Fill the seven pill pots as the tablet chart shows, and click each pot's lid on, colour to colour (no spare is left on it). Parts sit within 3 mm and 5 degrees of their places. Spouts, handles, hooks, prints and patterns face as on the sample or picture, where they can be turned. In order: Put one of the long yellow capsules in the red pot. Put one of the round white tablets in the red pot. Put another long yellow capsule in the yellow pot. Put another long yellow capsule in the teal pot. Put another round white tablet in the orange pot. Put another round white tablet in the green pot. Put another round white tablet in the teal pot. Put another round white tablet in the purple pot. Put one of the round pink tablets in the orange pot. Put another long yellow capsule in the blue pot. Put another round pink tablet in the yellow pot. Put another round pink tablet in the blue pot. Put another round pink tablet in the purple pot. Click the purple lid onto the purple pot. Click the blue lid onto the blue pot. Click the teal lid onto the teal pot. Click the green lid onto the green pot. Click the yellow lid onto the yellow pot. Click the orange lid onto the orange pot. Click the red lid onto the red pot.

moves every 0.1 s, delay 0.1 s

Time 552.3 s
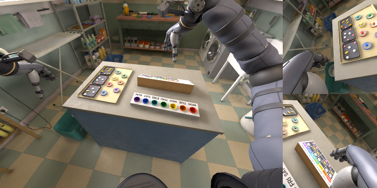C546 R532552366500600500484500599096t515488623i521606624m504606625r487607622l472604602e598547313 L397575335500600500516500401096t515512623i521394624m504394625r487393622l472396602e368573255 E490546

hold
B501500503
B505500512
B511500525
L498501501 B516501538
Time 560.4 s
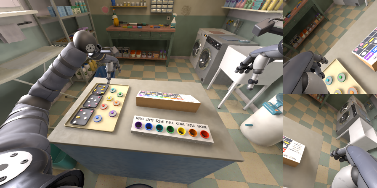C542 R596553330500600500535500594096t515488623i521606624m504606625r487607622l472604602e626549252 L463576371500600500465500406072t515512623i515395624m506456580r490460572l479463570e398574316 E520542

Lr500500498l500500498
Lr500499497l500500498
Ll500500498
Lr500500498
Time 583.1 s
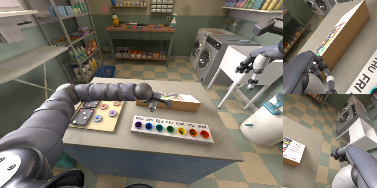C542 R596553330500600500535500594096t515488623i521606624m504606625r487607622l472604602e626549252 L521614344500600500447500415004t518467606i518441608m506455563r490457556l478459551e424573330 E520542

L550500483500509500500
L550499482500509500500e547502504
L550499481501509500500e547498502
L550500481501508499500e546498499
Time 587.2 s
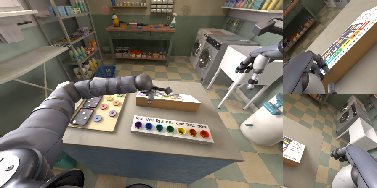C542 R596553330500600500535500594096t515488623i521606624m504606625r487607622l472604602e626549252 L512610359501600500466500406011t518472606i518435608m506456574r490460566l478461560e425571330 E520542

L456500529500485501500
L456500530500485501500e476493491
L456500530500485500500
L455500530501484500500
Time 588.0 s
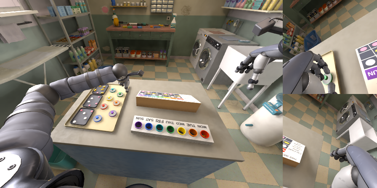C542 R596553330500600500535500594096t515488623i521606624m504606625r487607622l472604602e626549252 L474611385501600500512500401011t518472606i518435608m506456574r490460566l478461560e405569322 E520542

L456500529500486500500e492493496
L455499530500486500500
L456499530501486500500
L456500530501487500500
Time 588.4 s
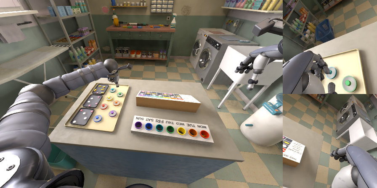C542 R596553330500600500535500594096t515488623i521606624m504606625r487607622l472604602e626549252 L455611398501600499533499405011t518472606i518435608m506456574r490460566l478461560e402567320 E520542

L456500530500488501500
L455500530500488501500
L456501529501488500500
L459509527501489500500e509498506
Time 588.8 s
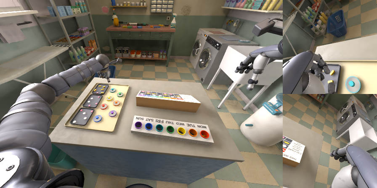C542 R596553330500600500535500594096t515488623i521606624m504606625r487607622l472604602e626549252 L433611413501600500552499414011t518472606i518435608m506456574r490460566l478461560e404567322 E520542

L464520525501490501500
L476532517501490501500
L489541508500492500500
L497537502500495500500
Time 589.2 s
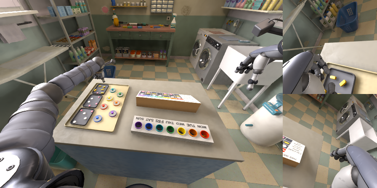C542 R596554330500600500535500594096t515488623i521606624m504606625r487607622l472604602e626549252 L422621420500600500562499422011t518472606i518435608m506456574r490460566l478461560e409568324 E520542

L500527500
L501514500
hold
L501500500
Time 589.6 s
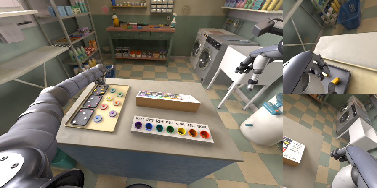C542 R596554330500600500535500594096t515488623i521606624m504606625r487607622l472604602e626549252 L421631421500600500565499424011t518472606i518435608m506456574r490460566l478461560e412573325 E520542

hold
L500501500
L500506500
L500512499
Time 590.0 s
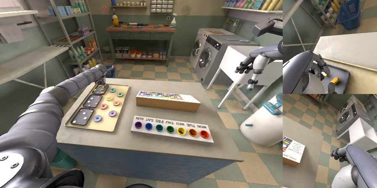C542 R596554330500600500535500594096t515488623i521606624m504606625r487607622l472604602e626549252 L421632421500600500565500424011t518472606i518435608m506456574r490460566l478461560e412573325 E520542

L500513499
L500511500
L500506500
hold
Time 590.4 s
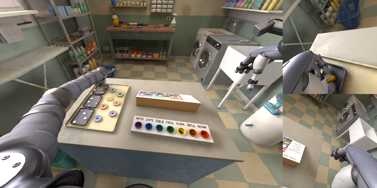C542 R596554330500600500535500594096t515488623i521606624m504606625r487607622l472604602e626549252 L421637421500600500565500424011t518472606i518435608m506456574r490460566l478461560e413576325 E520542

hold
Lt499495500i500505500
hold
Lt500496500i501505500
Lt501497500i501505500
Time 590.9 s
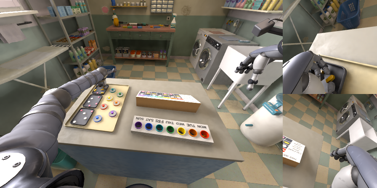C542 R596554330500600500535500594096t515488623i521606624m504606625r487607622l472604602e626549252 L421637420500600500565500424007t517469606i518438608m506456574r490460566l478461560e413576325 E520542

Lt501498500i501505500
Lt500498500i500505500
Lt500498500i500505500
Lt500501499i500501499
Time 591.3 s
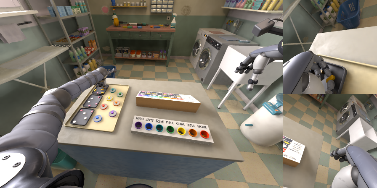C542 R596554330500600500535500594096t515488623i521606624m504606625r487607622l472604602e626549252 L421637420500600500565500424001t518466606i519443608m506456574r490460566l478461560e413576325 E520542

Lt501498498i501503497m500500498r500500498l501500498
Lm500500497r500500497
Lt500496499i500503499l501500497
Li500503499m500500497r500500497
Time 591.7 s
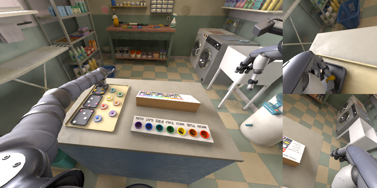C542 R596554330500600500535500594096t515488623i521606624m504606625r487607622l472604602e626549252 L421637420500600500565500424000t518466605i519445607m507456573r490460564l479461558e413576325 E520542

Lm500500497r500500497l501500498
Lt500496499i501504499m500500497l501500498
Li501504498m500500497r500500497l500500498
L500498500
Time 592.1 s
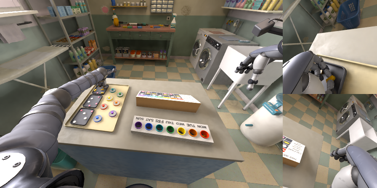C542 R596554330500600500535500594096t515488623i521606624m504606625r487607622l472604602e626549252 L421637420500600500565500424000t517465606i519445608m507456569r490460561l479461555e413576325 E520542

L500495500m500500497r500499498l500499498
L500492500
L500490500
L500484500m500499499r500499499l500499499
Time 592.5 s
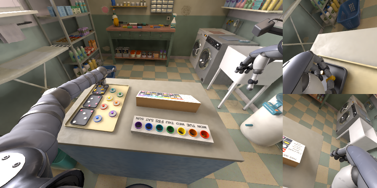C542 R596554330500600500535500594096t515488623i521606624m504606625r487607622l472604602e626549252 L422635420500600500565500424000t517465606i519445608m507456566r490459559l479460553e413575325 E520542

L500476500
L501467499e492484499
L504458497500501500500
L514458489500503500500
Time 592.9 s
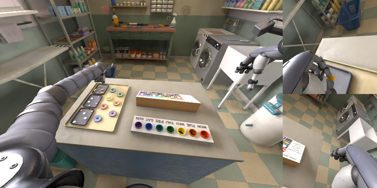C542 R596553330500600500535500594096t515488623i521606624m504606625r487607622l472604602e626549252 L422623420500600500564500424000t517465606i519445608m507455565r490458558l478459552e409569324 E520542

L528467480500505500500
L537481473500507500500
L542492469499508500500
L545499468499508500500e494499496
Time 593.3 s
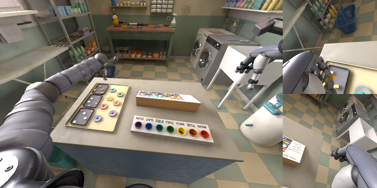C542 R596553330500600500535500594096t515488623i521606624m504606625r487607622l472604602e626549252 L432611413500600501559501419000t517465606i519445608m507455565r490458558l478459552e405566323 E520542

L545501467499509500500
L545501467499510500500
L545501467499510499500
L546501468500511499500
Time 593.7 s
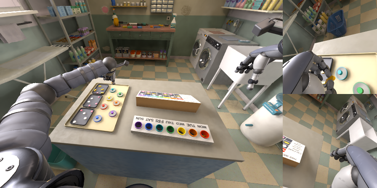C542 R596553330500600500535500594096t515488623i521606624m504606625r487607622l472604602e626549252 L454610397500600500546500411000t517465606i519445608m507455565r490458558l478459552e404567322 E520542

L545501468500511500500
L545501468499511500500e510501506
L545500468499512500500
L544500468499512500500
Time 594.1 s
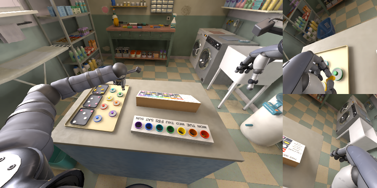C542 R596553330500600500535500594096t515488623i521606624m504606625r487607622l472604602e626549252 L471611384500600500533500406000t517465606i519445608m507455565r490458558l478459552e407569323 E520542

L544500467500512500500
L545500468500512499500
L545500468499512500500e524504510
L545500468499512500500e526503510
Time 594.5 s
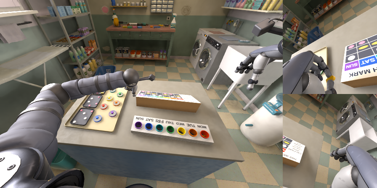C542 R596553330500600500535500594096t515488623i521606624m504606625r487607622l472604602e626549252 L490611370500600501515501401000t517465606i519445608m507455565r490458558l478459552e415571327 E520542

L544500468500512500500e529501510
L544500468500512500500
L544499468500512500500
L544500468500512499500
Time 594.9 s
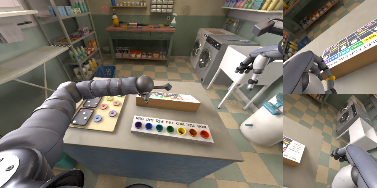C542 R596553330500600500535500594096t515488623i521606624m504606625r487607622l472604602e626549252 L509611356500600500497500400000t517465606i519445608m507455565r490458558l478459552e428572331 E520542

L544500467499512499500
L544500466499511500500e539500504
L543500466500510500500
L543500466500510500500
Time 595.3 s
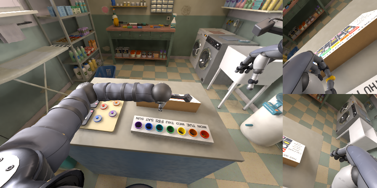C542 R596553330500600500535500594096t515488623i521606624m504606625r487607622l472604602e626549252 L528611342500600500480500402000t517465606i519445608m507455565r490458558l478459552e444574333 E520542

L542500465500510500500
L537504463500509500500
L530511461500509499500e531506493
L520522468500508499500
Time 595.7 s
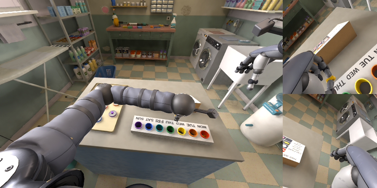C542 R596553330500600500535500594096t515488623i521606624m504606625r487607622l472604602e626549252 L546611326500600500466500406000t517465606i519445608m507455565r490458558l478459552e462575331 E520542

L510533482500508500500
L503536493500506500500
L500529499
L499517500
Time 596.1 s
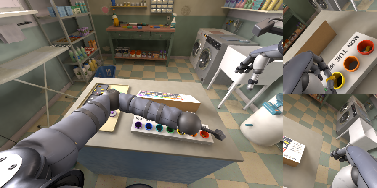C542 R596553330500600500535500594096t515488623i521606624m504606625r487607622l472604602e626549252 L552624317500600500455500410000t517465606i519445608m507455565r490458558l478459552e467581328 E520542

Lt501496498r500499499
L500501500
L500500500
hold
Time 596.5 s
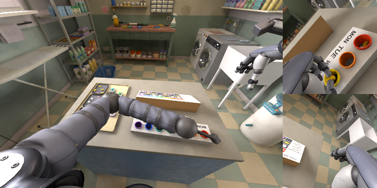C542 R596553330500600500535500594096t515488623i521606624m504606625r487607622l472604602e626549252 L552628317500600500455500411000t518465606i519445608m507455565r490458557l478459552e466584328 E520542

Lt500498499i500502499
L500499500t499500500i500501500
L500498500t500502500i500498500
L500497500t500503500i500497500
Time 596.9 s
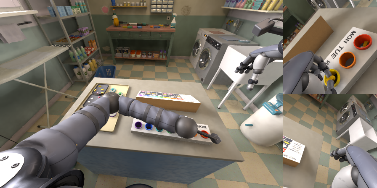C542 R596553330500600500535500594096t515488623i521606624m504606625r487607622l472604602e626549252 L552628317500600500455500411001t517466606i519444608m507455565r490457557l478459552e466584328 E520542

L499491500t501504500i500496500
L499481500t500506500i499492499m500501502r500501502l500500502e501488504
L493473505t500503500m500501505r500502503l500500503e495483507
L482470513i499495500m500501507r500503504l500500503
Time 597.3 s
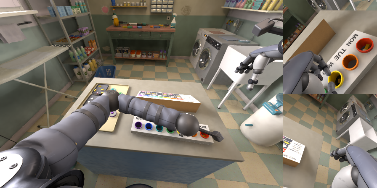C542 R596554330500600500535500594096t515488623i521606624m504606625r487607622l472604602e626549252 L551622317500600500455500411009t518471606i518438608m507456566r490458558l478459553e466582328 E520542

L470477522m500500506r500501506l501502505
L461488528500499500500m500500504l501502503
L457496530m500500503l501501503e450494504
L456500531500498500500r500500502e447494501
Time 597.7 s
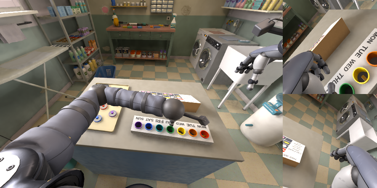C542 R596554330500600500535500594096t515488623i521606624m504606625r487607622l472604602e626549252 L538614327500600500456500410011t518471606i518435608m507456573r490460564l479461558e454576332 E520542

L457500531500498500500l500500501e448494497
L457500531500498500500e450495493
L456500531500498500500e451493490
L456500531499498500500l500500501e453491488
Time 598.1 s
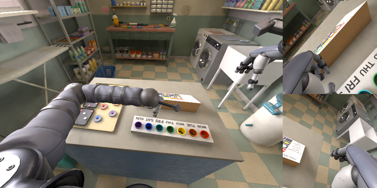C542 R596553330500600500535500594096t515488623i521606624m504606625r487607622l472604602e626549252 L519614341500600500459501409011t518471606i518435608m507457574r490460566l479461559e431574331 E520542

L457499531500498500500
L457500531500498500500
L457501531500497500500
L456500531500497500500
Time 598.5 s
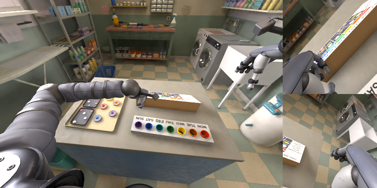C542 R596553330500600500535500594096t515488623i521606624m504606625r487607622l472604602e626549252 L500614354500600500461500408011t518471606i518435608m507457574r490460566l479461560e411570325 E520542

L456500531500498501500
L457500531500498501500e472490482
L457500531500497500500e476490483
L457500531500497500500e479492484
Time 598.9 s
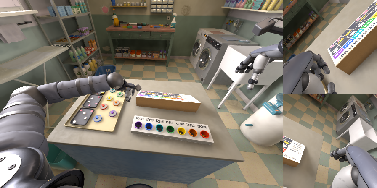C542 R596553330500600500535500594096t515488623i521606624m504606625r487607622l472604602e626549252 L481614368500600500465500406011t518471606i518435608m507457574r490460566l479461560e398567317 E520542

L457500530500498500500e482493485
L457499531501498500500
L456500531501497500500
L457501531500497500500
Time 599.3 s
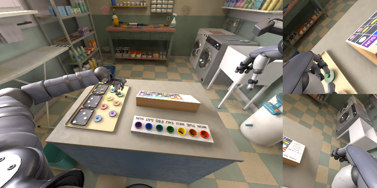C542 R596554330500600500535500594096t515488623i521606624m504606625r487607622l472604602e626549252 L462614382500600500468500405011t518471606i518435608m507457574r490460566l479461560e390564311 E520542

L457500531500498500500
L457499531500498500500
L456499531500497500500
L457500530
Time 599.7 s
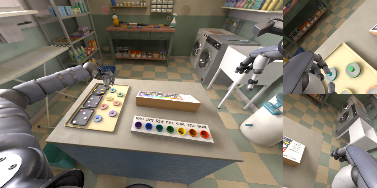C542 R596554330500600500535500594096t515488623i521606624m504606625r487607622l472604602e626549252 L444614396501600499471500404011t518471606i518435608m507457574r490460566l479461560e387563309 E520542

L458503530501498500500
L458506531501498501500
L465517525500498501500e510505509
L477530517e510507509
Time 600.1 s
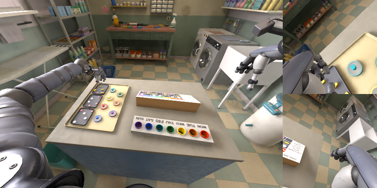C542 R596554330500600500535500594096t515488623i521606624m504606625r487607622l472604602e626549252 L425617409500600500474500403011t518471606i518435608m507457574r490460566l479461560e390565311 E520542

L487535509501499500500
L495531503
L499520500
L500508500
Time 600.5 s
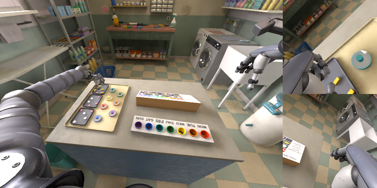C542 R596553330500600500535500594096t515488623i521606624m504606625r487607622l472604602e626549252 L421630412501600500475500403011t518471606i518435608m507457574r490460566l479461560e393568313 E520542

L500501500
hold
hold
L499508500
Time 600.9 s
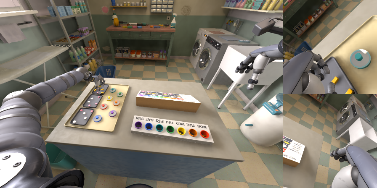C542 R596553330500600500535500594096t515488623i521606624m504606625r487607622l472604602e626549252 L421631412500600500475500403011t518471606i518435608m507457574r490460566l479461560e393569313 E520542

L499515500
L500516500
L501511500
L500506500
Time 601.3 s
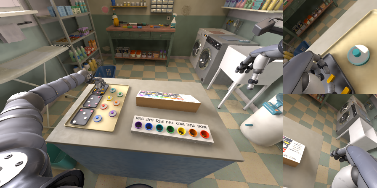C542 R596553330500600500535500594096t515488623i521606624m504606625r487607622l472604602e626549252 L420637412500600500475500403011t518471606i518435608m507457574r490460566l479461560e395571314 E520542

hold
hold
hold
Lt500496500i500504500
Lt500495500i500505500
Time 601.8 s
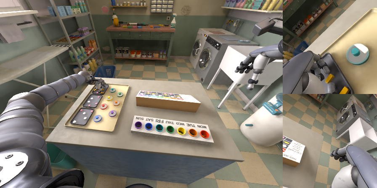C542 R596553330500600500535500594096t515488623i521606624m504606625r487607622l472604602e626549252 L420637413501600500475500403010t518471606i518435608m507457574r490460566l479461560e395572314 E520542

hold
Li501505500
Lt500498500i501505500
hold
